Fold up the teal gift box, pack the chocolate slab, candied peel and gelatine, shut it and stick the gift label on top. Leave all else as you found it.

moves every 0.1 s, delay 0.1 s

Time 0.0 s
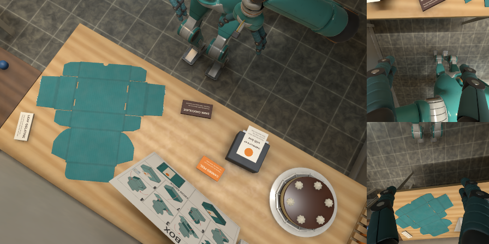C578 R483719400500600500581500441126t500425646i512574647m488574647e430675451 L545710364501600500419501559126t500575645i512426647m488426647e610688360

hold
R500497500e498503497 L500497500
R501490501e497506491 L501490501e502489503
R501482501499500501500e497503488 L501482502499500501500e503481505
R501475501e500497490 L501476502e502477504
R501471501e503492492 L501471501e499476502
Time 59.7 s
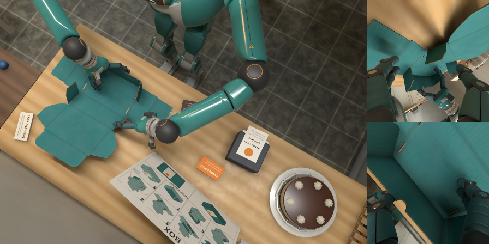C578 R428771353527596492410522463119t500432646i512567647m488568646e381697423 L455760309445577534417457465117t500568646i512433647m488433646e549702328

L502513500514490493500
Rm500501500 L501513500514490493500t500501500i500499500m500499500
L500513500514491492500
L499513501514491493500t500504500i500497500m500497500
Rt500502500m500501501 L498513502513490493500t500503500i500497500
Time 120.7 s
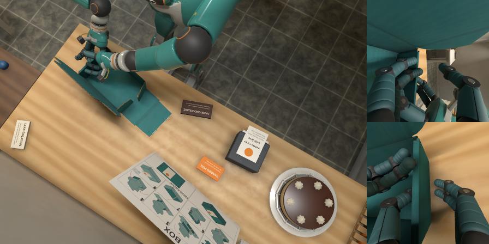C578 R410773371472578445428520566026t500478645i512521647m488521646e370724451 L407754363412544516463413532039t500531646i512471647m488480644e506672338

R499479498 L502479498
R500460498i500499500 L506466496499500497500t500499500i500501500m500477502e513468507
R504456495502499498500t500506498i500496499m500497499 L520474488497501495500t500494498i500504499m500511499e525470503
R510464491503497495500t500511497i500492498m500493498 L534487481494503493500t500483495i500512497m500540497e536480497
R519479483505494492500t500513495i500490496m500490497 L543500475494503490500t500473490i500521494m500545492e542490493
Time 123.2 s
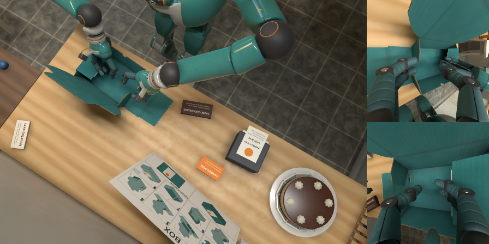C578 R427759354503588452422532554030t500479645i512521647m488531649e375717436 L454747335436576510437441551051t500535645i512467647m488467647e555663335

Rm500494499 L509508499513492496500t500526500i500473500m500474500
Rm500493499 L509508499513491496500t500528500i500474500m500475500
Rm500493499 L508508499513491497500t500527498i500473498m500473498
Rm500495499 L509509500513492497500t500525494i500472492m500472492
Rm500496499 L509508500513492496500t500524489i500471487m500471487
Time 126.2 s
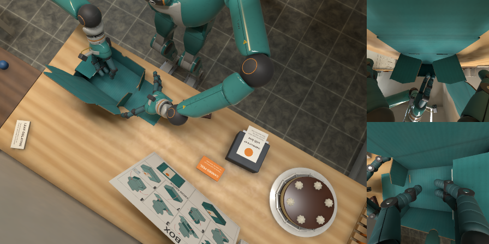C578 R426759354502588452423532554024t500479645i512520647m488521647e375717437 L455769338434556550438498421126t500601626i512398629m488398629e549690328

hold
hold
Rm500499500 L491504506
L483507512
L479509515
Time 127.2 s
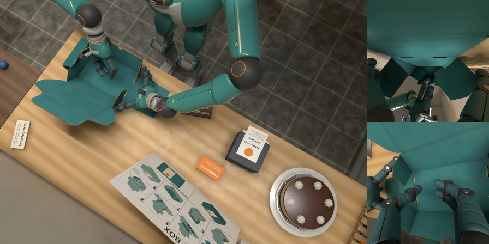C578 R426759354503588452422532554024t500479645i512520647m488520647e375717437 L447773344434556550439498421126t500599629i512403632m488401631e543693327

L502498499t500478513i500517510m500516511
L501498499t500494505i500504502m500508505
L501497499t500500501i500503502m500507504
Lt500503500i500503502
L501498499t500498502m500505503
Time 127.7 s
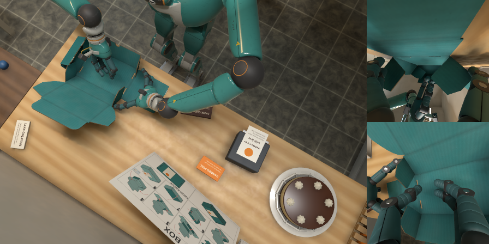C578 R426759354503588452422532554024t500479645i512520647m488520647e375718437 L448771343434556549439498421126t500589636i512412638m488412638e544693327

L501498499t500496503i500505504m500506504
L501497499t500494504i500505503m500506504
L501497500i500505503m500505503
L501498500t500496503i500506503m500505503
L501498500t500496503i500504503m500505503
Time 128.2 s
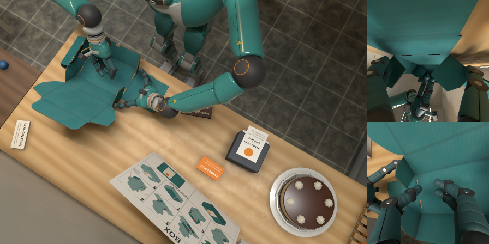C578 R426760354503588452422532554024t500479645i512520647m488520647e375718437 L448770343434556549439498421126t500583641i512420643m488419642e545692327

Lt500496502i500503502
Lt500494503i500503502m500504502
L500500500t500484506i500512504m500512504
Lt500475507i500520506m500520506
Lt500477506
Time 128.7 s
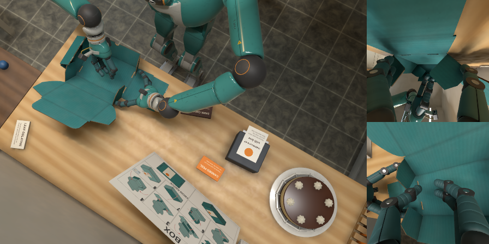C578 R426760354503588452422532554024t500479645i512520647m488520647e375718437 L448770343434556549439498421119t500568648i512431648m488431648e545691327

Lt500511496i500492497m500492497
Lt500521493
Lt500520493
Lt500507497
hold
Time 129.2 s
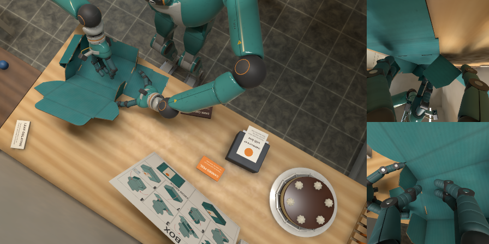C578 R426760354503588452422532554024t500479645i512520647m488520647e375718437 L448770343434556550439498421126t500579643i512424645m488424645e545691327

hold
Li500499500m500499500
hold
R499498502t500495500i500505500m500505500 L503499499t500496502i500503502m500502502
R494489507t500486500i500513500m500514500 L514494498m500503502
R490483512500498501500t500479500i500521500m500521500 L523489497499501500500t500493503m500502501
R492487512501494501500t500474500i500526500m500526500 L521486499494503498500t500482506i500513504m500512504
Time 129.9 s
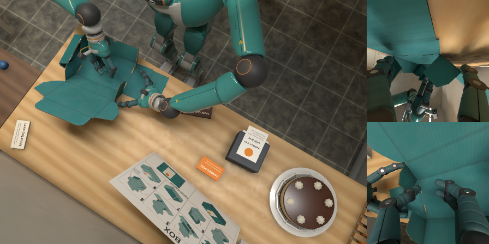C578 R425756356503588452422532554039t500471645i512527647m488527647e373715439 L452768342434556549439498421126t500575645i512426646m488425646e550689328

R496495509502490500500t500473500i500528500m500528500 L512487503489506496500t500497500i500505500m500505500
R498499507502488500500t500471500i500527500m500528500 L506487506486507496500t500499499m500505500
R498500507502488501500t500481500i500520499m500520499 L505487507486508495500t500499497i500504498m500505499
R499499508503488501500t500489499 L505486507486508495500t500500498i500502499m500503499
R500499508503488501500 L505487508485508495500t500494499i500507499m500508499
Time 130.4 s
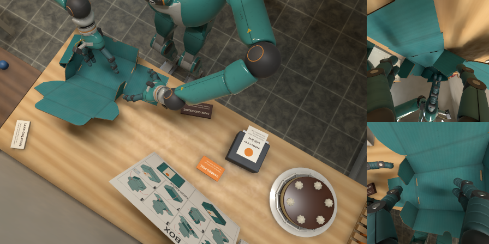C578 R423754362510589456413529539114t500434646i512564647m488564647e370712444 L458761344443570543430485430115t500567646i512435647m488434647e550673331

R499500508502488501500i500502500 L504488509485508495500t500497500m500504500
R499500508502488500500t500499500m500501500 L503488510485508495500t500492500i500504500m500504500e483461514
R499500508502488500500 L503490511485508495500t500492500i500505500m500505500
R499500508502489501500 L503490512485507495500t500491500i500506500m500507500
R499501508503489501500 L503492513486507495500t500493500m500505500
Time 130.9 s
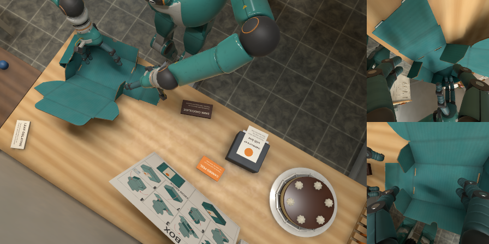C578 R423754367519591464405526518119t500432645i512567647m488567647e369711447 L461755350456586526418473449096t500556646i512443646m488443647e541653339

R499500508503488501500 L501492514485508495500t500493500i500505500m500505500
R499500507502488501500 L501494516485508495500t500494500i500506500m500505500e465464530
R499500508502488500500 L501494517485508495500t500494500i500510500m500509500e470470529
R499500508502489500500 L500495517485508495500t500494500i500506500m500505500e474477526
R500499507502489501500 L500495518486508495500t500494500i500506500m500508500e474479528
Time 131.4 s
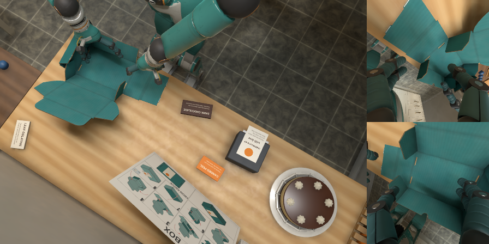C578 R423754371524593472403525499119t500432645i512567647m488567647e368710448 L462752356465593508410469468080t500548646i512452646m488451647e525635354

R500499507502488501500 L500495518486507496500t500494500i500505500m500505500e470480534
R500501508503488501500 L501498518485507495500t500494500i500505500m500508500e469481536
R499501508503489501500 L500500518485508494500t500494500i500505500m500505500e474491526
R499499507502488501500 L498499516485508495500i500509500m500508500e483497514
R500499507502488501500 L497501515485507496500t500495500i500505500m500505500e484503505
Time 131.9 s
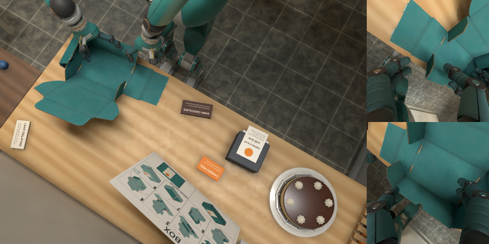C578 R423754375528594482405524480119t500432645i512567647m488567647e368709448 L462750365473595486405471491063t500539646i512459646m488460647e512628369

R500500508503488501500 L496504515485507496500t500495500i500508500m500508500e478508504
R499500508503488501500 L494507516486507496500t500495500m500505500e472511506
R499500508502489500500 L492510516486507496500t500495500i500508500m500508500e466514508
R500500508502489500500 L491512515486507495500t500495500i500505500m500505500e461515517
R500500507502489501500 L491511513487507496500t500494500i500505500m500505500
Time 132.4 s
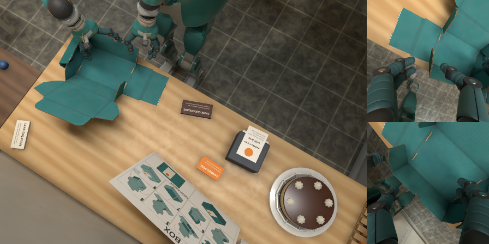C578 R423754380530595492411524460119t500432645i512567647m488567647e368708447 L459753373476590463403479511047t500533646i512469646m488469647e496634374

R500500504501493501500 L494506508492505498500t500494500i500505500m500505500
L498502503t500497499i500502500m500502500
R500500500 Lt500488497i500509498m500509498
Lt500499500i500502500m500502500
Lt500493499i500505499m500505499
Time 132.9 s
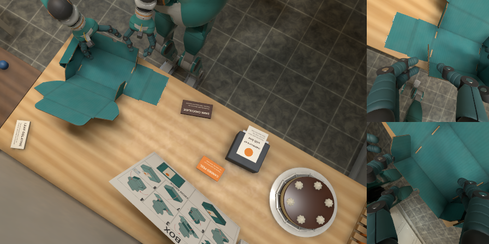C578 R423754381529596496415524453119t500432645i512567647m488567647e368708447 L457755376476587456403483518030t500523644i512476646m488476646e490636379

Lt500504501i500498501m500498501
R500500501
R501500501 L501500500
R501500501
hold
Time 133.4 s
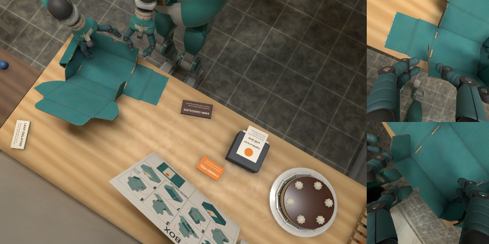C578 R423754381529596496415524453119t500432645i512567647m488567647e368708447 L457755376476587456403483518032t500525645i512475646m488476647e491636378

Lt500501500
hold
L498505497
L496514492
L494521489e487518491
L493523488
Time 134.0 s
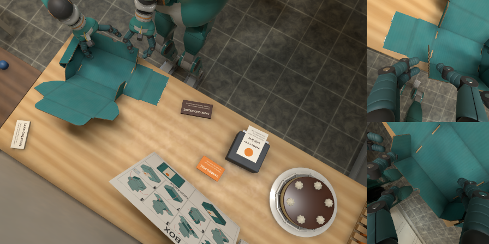C578 R423754382529596496415524453119t500432645i512567647m488567647e368708447 L456759374476587456403483518034t500526645i512475646m488476647e487641376

L495517491
L498509496
hold
hold
Lt500496500i500505500m500505500
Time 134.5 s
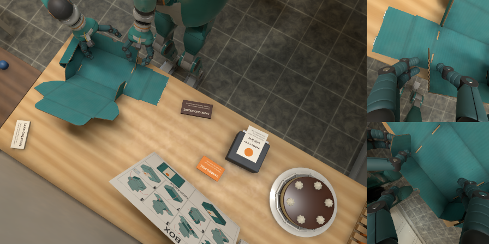C578 R423754382529596496415524453119t500432645i512567647m488567647e368708447 L454765371476587456403483518034t500526645i512475646m488476647e485645373

hold
Lt500496500m500505500
Lt500496500i500505500m500505500
Lt500496500i500505500m500505500
Lt500496500i500505500m500505500
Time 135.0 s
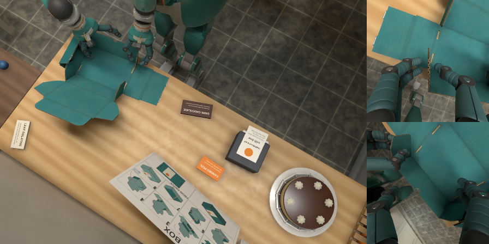C578 R423754382529596496415524453119t500432645i512567647m488567647e368708447 L454765371476587456403483518021t500520645i512482647m488482647e485645373

Lt500496500i500505500m500505500
Lt500496500i500505500m500505500
Lt500496500i500505500m500506500
Lt500496500i500505500m500506500
Lt500496500i500505500m500506500
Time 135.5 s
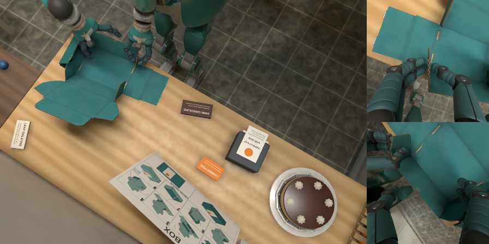C578 R423754382529596496415524453119t500432645i512567647m488567647e368708447 L454765371476587456403483518008t500514645i512489647m488490647e485645373

Lt500496500i500505500m500506500
Lt500496501i500505500
Lt500496500i500505500
R501500497500501500500 L501500495500501500500t500495497i500504498m500506497
R503500491501503500500 L502500487500503500500t500483490i500513493m500515492
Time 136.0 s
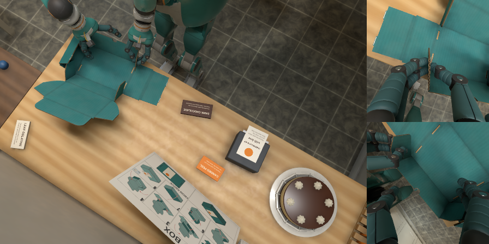C578 R423754381529596496415524454119t500432645i512567647m488567647e368708447 L454765370476587456403483519000t500511646i512494647m488494647e485645373

R505500486501504500500 L503500482500504500500t500473482i500521487m500523486
R506500485500504500500 L504500481500505500500t500470480i500523486m500525485
R505500486500505500500 L504500481500505500500t500471481i500522487
R505500486500505500500 L503500481500505500500t500472482m500524486e517503480
R505500486500505500500 L503500481500505500500e521506474
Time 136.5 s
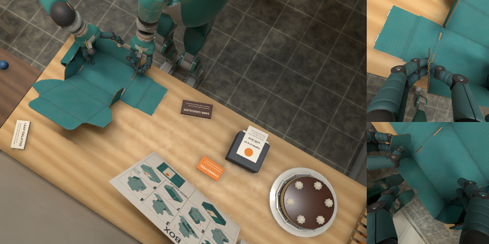C578 R425754374529596494411525461119t500432645i512567647m488567647e371708440 L456765360472587459405483527000t500509644i512495646m488496646e493645363

R506500486500504500500 L503500481500505500500e523508473
R506501486500504500500 L504500481500505500500e524508475
R505498485499505500500 L503498480499505501500e526507477
R504500490500504500500 L503500485e520508482
R502501495 L501501493500501500500e509505491
